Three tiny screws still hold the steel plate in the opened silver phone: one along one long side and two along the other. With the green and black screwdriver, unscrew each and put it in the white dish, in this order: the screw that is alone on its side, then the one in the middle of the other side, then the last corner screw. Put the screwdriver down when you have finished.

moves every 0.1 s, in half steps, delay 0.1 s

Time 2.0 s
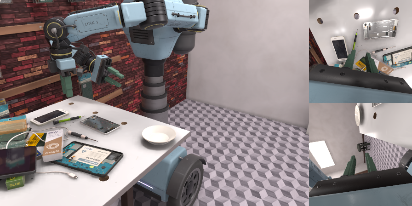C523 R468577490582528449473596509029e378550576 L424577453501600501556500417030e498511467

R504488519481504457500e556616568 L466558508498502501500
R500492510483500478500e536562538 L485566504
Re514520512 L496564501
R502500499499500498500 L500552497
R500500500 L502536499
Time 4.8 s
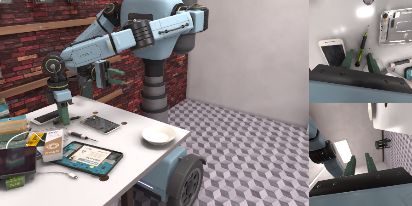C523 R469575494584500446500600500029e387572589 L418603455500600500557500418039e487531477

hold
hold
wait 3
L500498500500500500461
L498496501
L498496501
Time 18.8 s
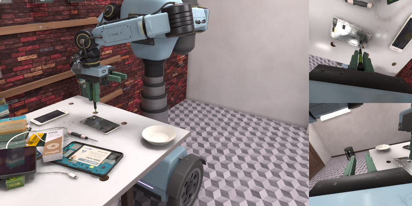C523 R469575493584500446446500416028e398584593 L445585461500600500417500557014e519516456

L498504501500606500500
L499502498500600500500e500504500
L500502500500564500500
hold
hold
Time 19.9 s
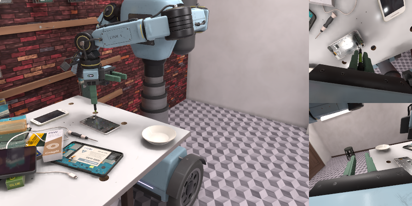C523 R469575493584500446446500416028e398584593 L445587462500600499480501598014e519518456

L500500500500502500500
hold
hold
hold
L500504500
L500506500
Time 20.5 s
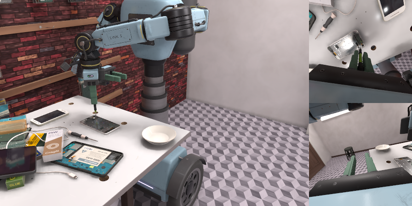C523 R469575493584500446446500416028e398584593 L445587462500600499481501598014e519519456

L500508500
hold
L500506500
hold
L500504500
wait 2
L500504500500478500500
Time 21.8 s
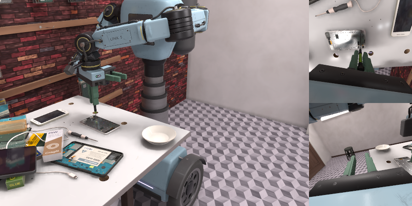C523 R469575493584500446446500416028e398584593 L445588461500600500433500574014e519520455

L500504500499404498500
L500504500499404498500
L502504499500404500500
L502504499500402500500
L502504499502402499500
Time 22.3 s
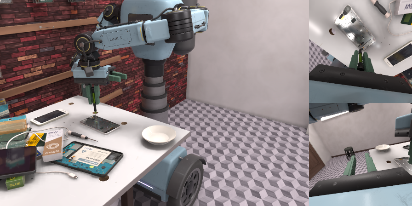C523 R469575493584500446446500416028e398584593 L445588461500600499400500495014e519521455

L500504500500404497500
L501504502499404498500
L501504502499402498500
L503502500500404500500
L502504499502404499500
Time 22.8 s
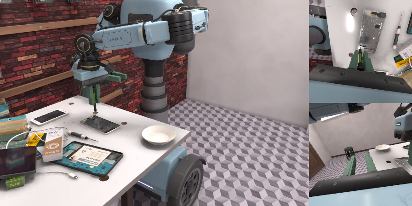C523 R469575494584500446446500416028e398584593 L445588461500600499441500419014e519522455

L500504500502402499500
L500504500500402500500
L501504502500404500500
L501504502500406500500
L500504500502404499500
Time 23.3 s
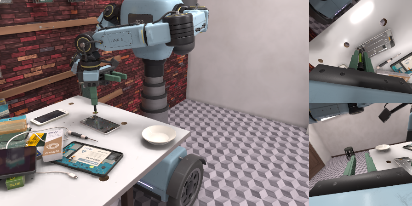C523 R469575494584500446446500416028e398584593 L445588461500600500526500403014e520523455

L500502500502404499500
L500504500500404497500
L501504502499404498500
L501504502500404500500
L500504500500404500500
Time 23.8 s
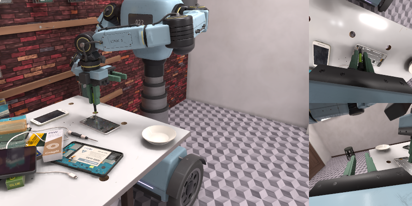C523 R469575494584500446446500416028e398584593 L445588462500600500591500459014e520525455

L500504500502404499500
L500504500502404499500
L500504500500404500500
L500502500499404498500
L500502500499404498500
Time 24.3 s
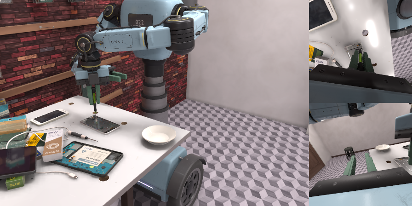C523 R469575493584500446446500416028e398584593 L445588462499600500589501545014e520526455

L500504500500404500500
L500504500500420500500
L500504500502456499500
hold
hold
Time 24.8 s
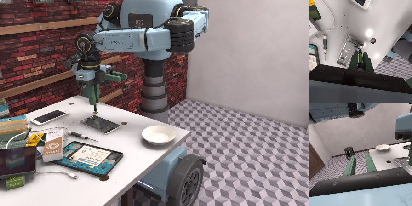C523 R469575493584500446446500416028e398584593 L445588462500600500537500593014e520528455

Le500496500
hold
L500500500
L500494500
L500492500500524500500
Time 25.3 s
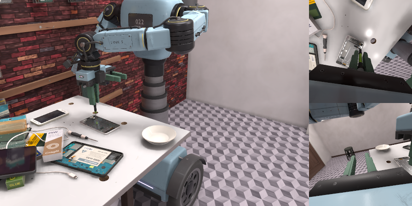C523 R469575493584500446446501416028e398584593 L445588462500600500536500593014e520527455

L500494500498568501500
L500496500500600503500e502496499
L499498498501608502500
L499500498500610500500
L500502500500610500500e496496501
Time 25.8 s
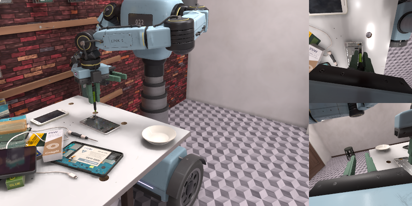C523 R469575493584500446446500416028e398584593 L445587462499600500584500554014e520526455

L500500500500612500500
L500498500501610502500
L501500502501610502500e500498500
L500500500500610500500
L500500500498610501500
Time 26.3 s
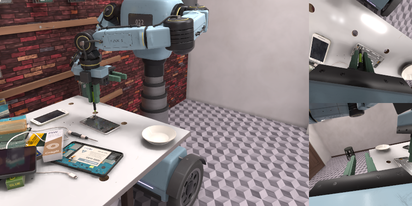C523 R469575493584500446446501416028e398584593 L445587462500600501590500456014e520526455

L500502500500610500500
L500500500501610502500e497494500
L500500500501610502500
L500500500500610500500
L499498498498612501500
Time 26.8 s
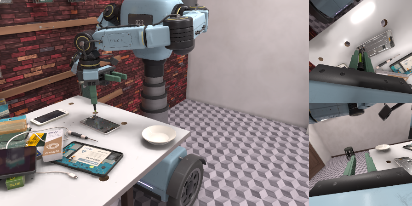C523 R469575493584500446446500416028e398585593 L445587462500600501510501401014e519526455

L500500500500612503500e497496500
L500500500501610502500
L500500500500610500500
L500500500500610500500e498498501
L500500500500610503500
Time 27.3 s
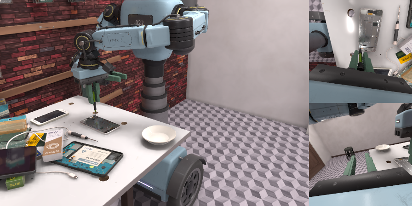C523 R469575493584500446446500416028e398585593 L445587462501600500420501440014e519526455

L497500500500610503500
L500502500500610500500
L500500500500610500500e497494500
L500500500501610502500
L500502500501610502500
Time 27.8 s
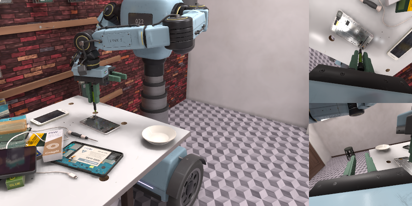C523 R469575493584500446446500416028e398584593 L445587461500600500407501537014e519525455

L500502500498610501500e500498500
L500502500498610501500
L500500500501586502500
L500502500502544499500
L500500500500512500500
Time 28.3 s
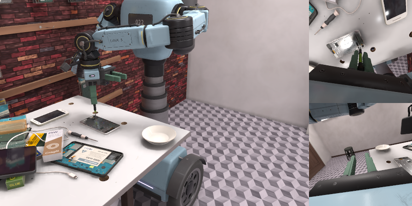C523 R469575493584500446446500416028e398584593 L445587462500600500477500597014e519525455

hold
hold
hold
L500504500
L500506500500478500500
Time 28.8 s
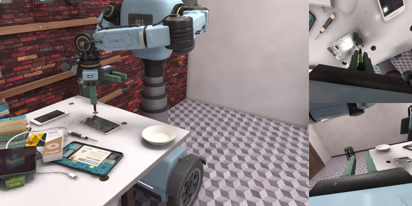C523 R469575493584500446446500416028e398584593 L445587462500600500482500598014e519525455

L502508499500440500500
L500506500500414500500
L500506500500406497500
L500504500500404497500
L502504499500404500500
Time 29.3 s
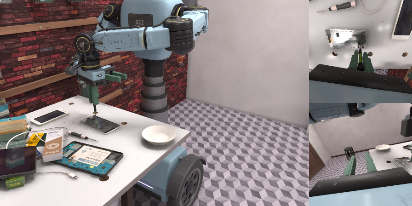C523 R469575493584500446446500416028e398584593 L445588461500600500427500569014e519527455

L502506499500404500500
L502504499502404499500
L500504500500404497500
L500504500499402498500
L500506500500404500500
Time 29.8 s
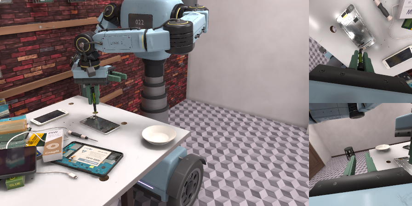C523 R469575493584500446446500416028e398584593 L445588461500600500401500487014e520529455

L502504499500402500500
L502504499502402499500
L501504502502404499500
L501504502499404498500
L501506502499404498500
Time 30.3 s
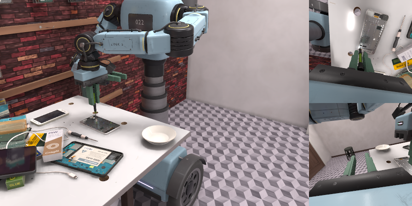C523 R469575493584500446446500416028e398584593 L445588461500600500448500415014e520531456

L502504499502404499500
L502504499502402499500
L501504502500402500500
L501504502499404498500
L500504500502404499500
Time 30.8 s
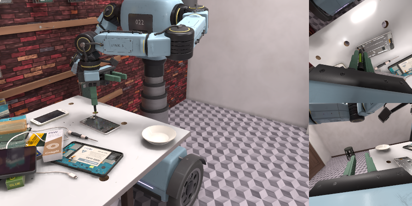C523 R469575493584500446446500416028e398584593 L445588461500600500534500406014e520533456

L500504500502404499500
L501504502500402500500
L500504503499402498500
L498504501500404500500
L500504500502404499500
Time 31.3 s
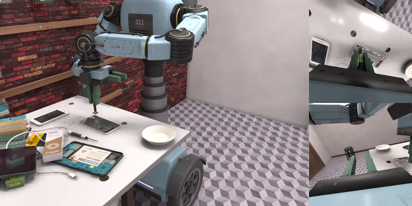C523 R469575493584500446446500416028e398584593 L445588462500600500594500467014e520536456

L500506500500404500500
L500504500500402500500
L498504501500404500500
L498504501502404499500
L498504501500402500500
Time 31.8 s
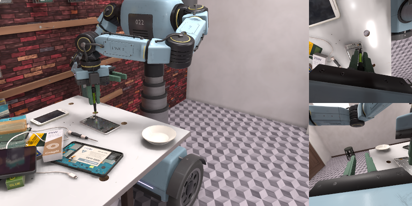C523 R469575493584500446446500416028e398584593 L445588462499600500585500552014e520540457

L500504500500404500500
L500504500500420500500
L500504500500454500500
hold
hold
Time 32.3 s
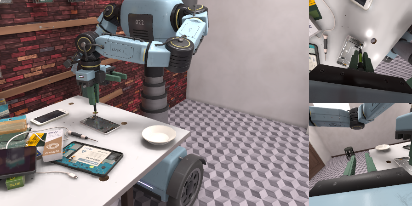C523 R469575493584500446446500416028e398584593 L445588462499600500537501593014e520543458

L500500500
L500494500502508499500
L500494500500544500500e498486497
L498496501500584500500
L500500500500606500500
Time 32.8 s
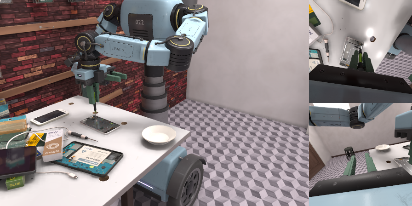C523 R469575493584500446446500416028e398584593 L445587462500600500556500583014e520542458

L500500500501610502500
L500500500501610502500e504484495
L500500500500610500500
L500498500500608500500
L498500501501610502500
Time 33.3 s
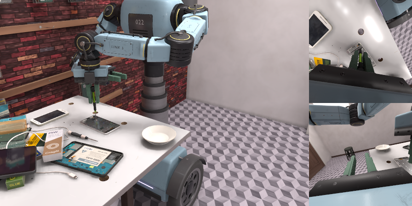C523 R469575493584500446446500416028e398584593 L445587462500600500600500497014e520538457

L500500500501610502500
L502500499498610501500e500488497
L500500500498608501500
L500500500500610500500
L500500500500612500500
